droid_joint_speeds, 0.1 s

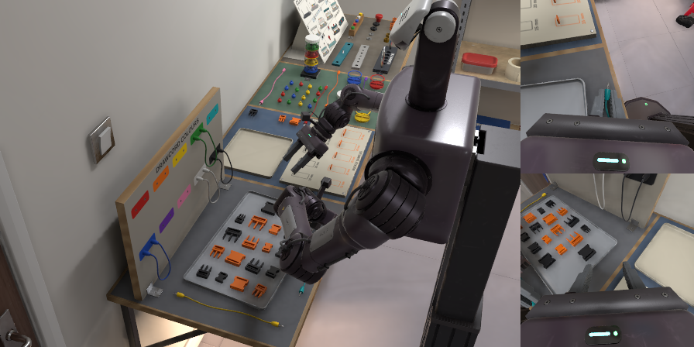R joints -22 43 22 91 -62 -1 21, 434 -393 102, 55 47 -69, 65 -76 0, 56. L joints 33 -6 -79 62 -47 -20 17, 273 -259 15, -21 -58 -78, -94 33 0, 10. Torso joints 860. Base. Camera 23 1070 1276, 26 -74 -63, -94 -33 0

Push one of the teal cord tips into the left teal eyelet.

[0.00, 0.00, 0.00, 0.00, 0.00, 0.00, 0.00, 0.49, -0.03, 0.35, 0.24, 0.89, -0.27, -0.38, 0.54, 1.00, 0.000, 0.000, 0.000, 0.00]
